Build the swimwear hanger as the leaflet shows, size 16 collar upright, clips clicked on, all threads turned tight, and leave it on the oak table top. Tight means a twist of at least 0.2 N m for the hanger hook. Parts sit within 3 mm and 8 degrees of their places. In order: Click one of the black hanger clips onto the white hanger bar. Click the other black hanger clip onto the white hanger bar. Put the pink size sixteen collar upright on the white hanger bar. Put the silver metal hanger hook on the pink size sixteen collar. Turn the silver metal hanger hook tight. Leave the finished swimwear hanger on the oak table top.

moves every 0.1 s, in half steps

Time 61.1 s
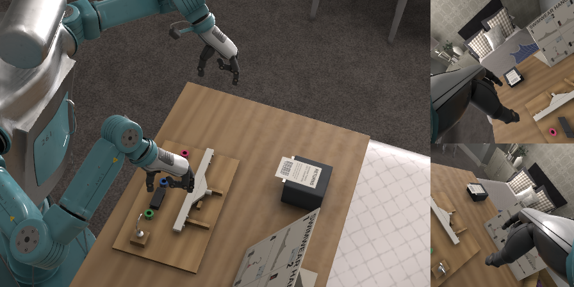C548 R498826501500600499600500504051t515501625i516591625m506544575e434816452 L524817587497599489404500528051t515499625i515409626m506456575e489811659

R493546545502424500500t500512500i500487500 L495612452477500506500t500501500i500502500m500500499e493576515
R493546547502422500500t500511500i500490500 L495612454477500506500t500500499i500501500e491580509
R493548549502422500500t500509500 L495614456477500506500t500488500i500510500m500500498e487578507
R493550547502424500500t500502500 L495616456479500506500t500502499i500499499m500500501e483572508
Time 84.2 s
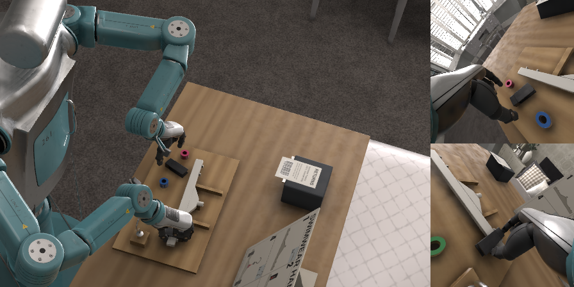C548 R503890511500600501600500507022t516520624i516570625m507545563e432831452 L495883577498600500440499420046t515496625i515412625m506457574e496818624

L500500500t500489500i500512500e499484492
L500504500t500490500i500505500e501482494
L498514500t500497500i500505500e499484486
L500524498502498500500t500498500e498486480
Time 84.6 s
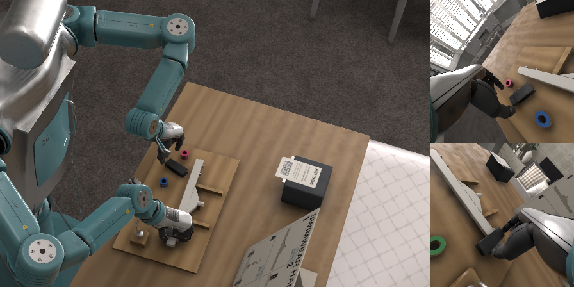C548 R503890511500600501600500507022t516520624i516570625m507545563e432831452 L495884577498600500440499420030t515485625i515422625m506457574e497815623

L500530498t500498500e498486478
L500532498t501500500e498490482
L500526500t501495499i501506499e499496488
L500516500t500498500i500501500
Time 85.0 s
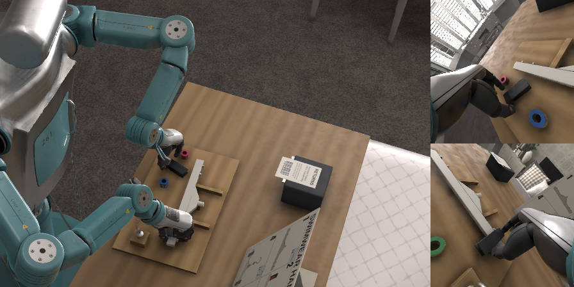C548 R503890511500600501600500507022t516520624i516570625m507545563e432831452 L495890577498600501441500420027t515483624i515426625m506457574e496813619

L500508500t500496500i500503500
Lt499500500i499497500
Lt500501500
Li500498500
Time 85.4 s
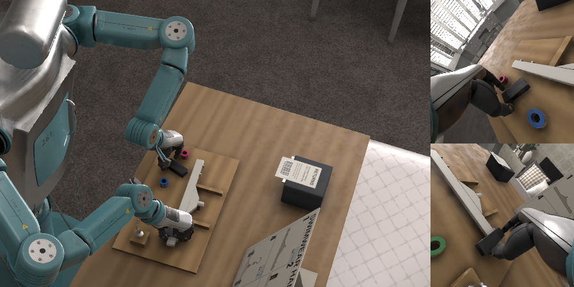C548 R503890511500600501600500507022t516520624i516570625m507545563e432831452 L495891577498600501441499420025t515481624i515425625m506457574e496813619

hold
Lt500495500i500504500
hold
Lt500495500i500504500
Lt500496500i500504500
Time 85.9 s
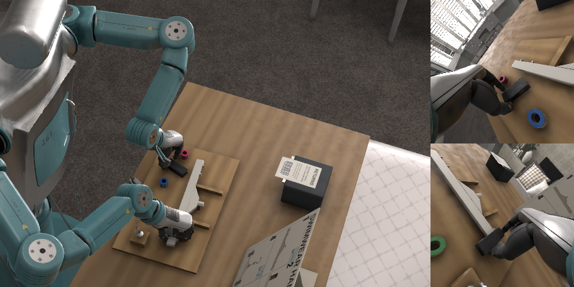C548 R503890511500600501600500507022t516520624i516570625m507545563e432831452 L495891577498600501441499420019t515477624i515428625m506457574e496814619

Lt500496500i500504500
Lt500496500i500504500
Lt500496500i500504500
Lt500496500i500504500
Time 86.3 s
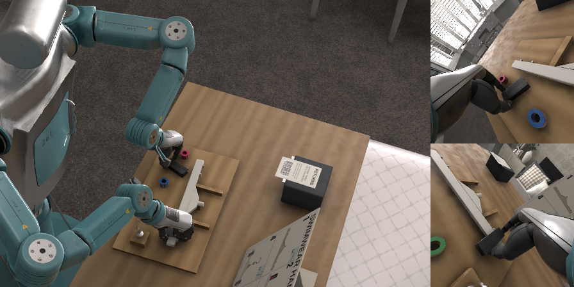C548 R503890511500600501600500507022t516520624i516570625m507545563e432831452 L495891577498600501441499420012t515472624i515433625m506457574e496814619

Lt500496500i500504500
Lt500496499i500503499
Lt500490497i501510497m500500498
Lt501483495i502516495m500500497
Lt502483495i503517495m500500497
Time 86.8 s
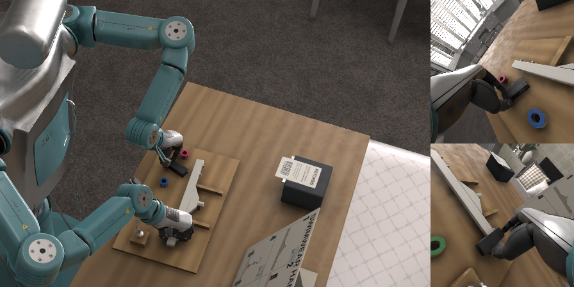C548 R503890511500600501600500507022t516520624i516570625m507545563e432831452 L495891577498600501441499420009t515470624i515435625m506457571e496814619

Lt502482495i503518495m500500497
Lm500500497
L500498500m500500497
L500492500m500500497
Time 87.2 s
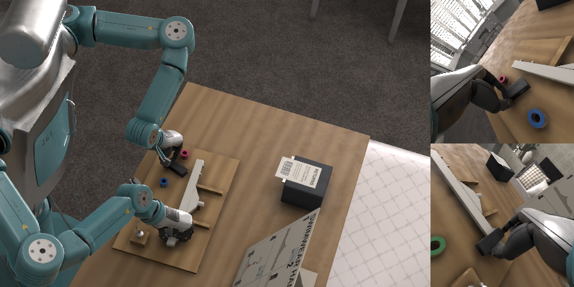C548 R503890511500600501600500507022t516520624i516570625m507545563e432831452 L495891577498600501441499420009t515470624i516435625m506457568e496813619

L500486500500502498500
L504474500500510498500m500500497
L512466497500520500500
L521468494500538502500
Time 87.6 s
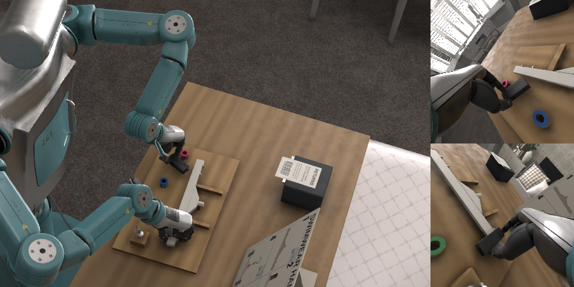C548 R503890511500600501600500507022t516520624i516570625m507545563e432831452 L496886577498600501432500426009t515470624i516435625m506457565e496810620

L529472491500556500500m500499498
L533478491502568500500e498464538
L535480488502574500500e494462543
L537482488500576500500e494470555
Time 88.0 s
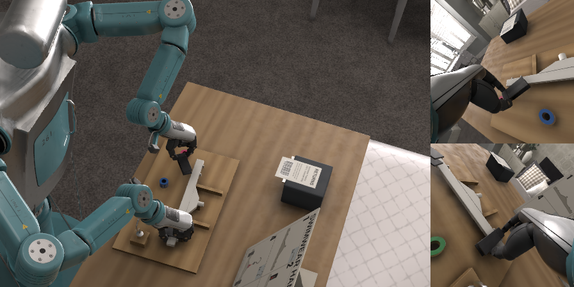C548 R503890511500600501600500507022t516520624i516570625m507545563e432831452 L504881574499600503405500468010t515470624i516435625m506456563e495803627

L539484488500576500500e493478565
L539488488500576500500e489480566
L539486488500576500500
L537488488500576500500
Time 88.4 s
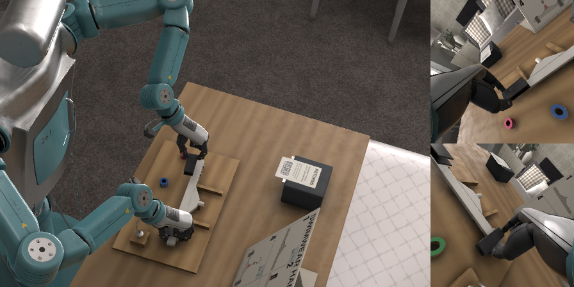C548 R502890511500600501600500507022t516520624i516570625m507545563e432830453 L511878572501600504402500522010t515470624i516435625m506456563e493798640

L539492488500576500500
L539492488498576500500
L537494490498576500500e488506543
L535496490500572500500
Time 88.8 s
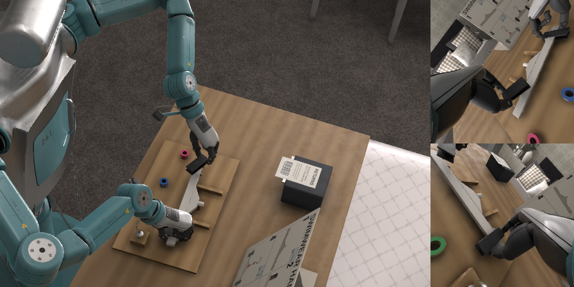C548 R503890511500600501600500507022t516520624i516570625m507545563e432831452 L518877570502600503424500565010t515470624i516435625m506456563e490798651

L535498490500566500500
L531496491498560500500
L529496491498556498500e506520497
L529498491500552498500e511556505
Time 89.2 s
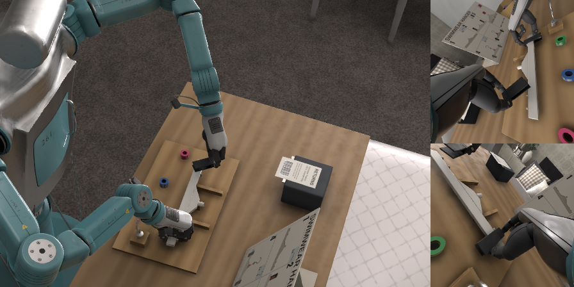C548 R502890511500600501600500507022t516520624i516570625m507545563e432831452 L526876567504600501464500593010t515470624i516435625m506456563e491798651

L529500493502556500500e514582501
L531502493500564500500e515590486
L529506491500564500500
L527512491500558500500
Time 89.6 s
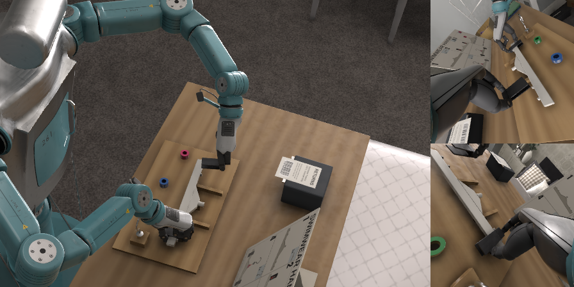C548 R503890511500600501600500507022t516520624i516570625m507545563e432831452 L532877566504600500506500600010t515470624i516435625m506456563e494815648

L519520492498544498500
L512530497498526498500
L506536499
L502538500
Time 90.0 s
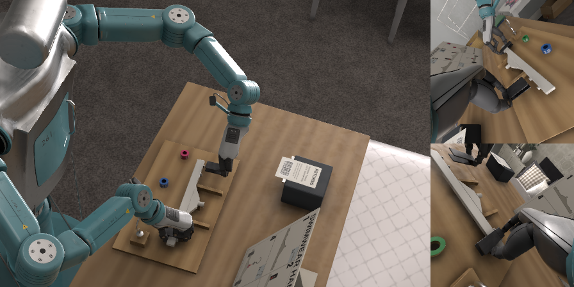C548 R503890511500600501600500507022t516520624i516570625m507545563e432831452 L534883565504600498522501598010t515470624i516435625m506456563e495822641

L500534500
L500524500502502500500
L500512500
hold
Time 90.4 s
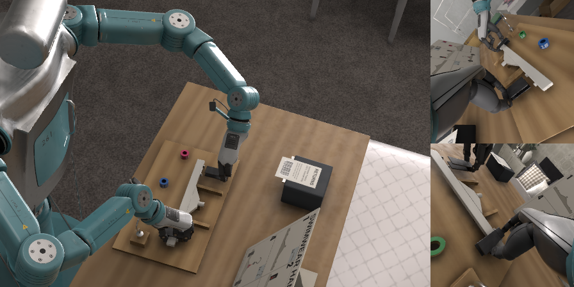C548 R503890511500600501600500507022t516520624i516570625m507545563e432831452 L534887565504600499523500597010t515470624i516435625m506456563e495825640

L500502500
hold
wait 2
R502500500500502500500 L504500498
R504500500500504500500 L510500497t503483494m500499500
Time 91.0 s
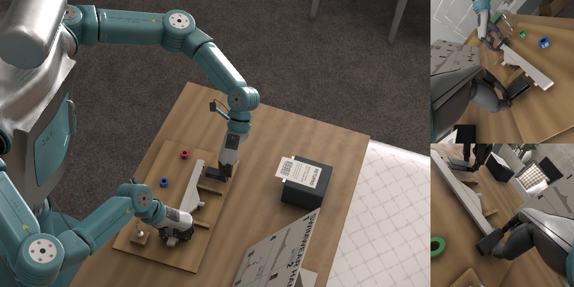C548 R503890511500600501600500506022t516520624i516570625m507545563e432831452 L535888565504600499523500597010t515470624i516435625m506456563e495825639

R506500497500506500500 L517502494498502500500
R508500497500506500500 L521504492498504500500
R506500497500506500500 L519506494
R504500500500506500500 L514502495
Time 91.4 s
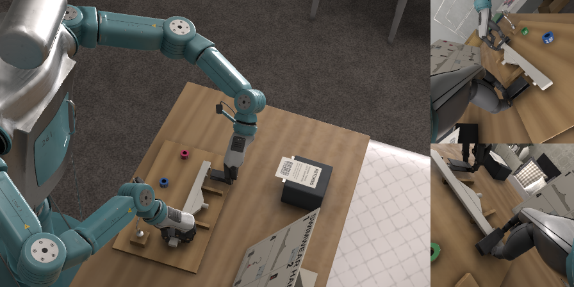C548 R504890510500600501600500502022t516520624i516570625m507545563e433831453 L539888563504600498525501597010t517470624i516435625m506455563e495827634

hold
hold
R500500500
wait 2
L498502502498506500500
